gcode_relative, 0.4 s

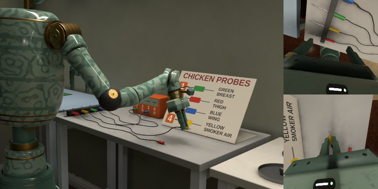R 364 -614 73, 4 -34 -94, -100 -9 -1, 12. L 405 79 152, 0 1 -100, 0 -100 -1, 110. Base. Camera -872 -1364 461, 77 61 -17, 62 -78 1

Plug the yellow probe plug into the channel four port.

T1 G91 G1 X41.0 Y67.9 Z8.4 A0.3 B-0.2 C15.6 S0.0
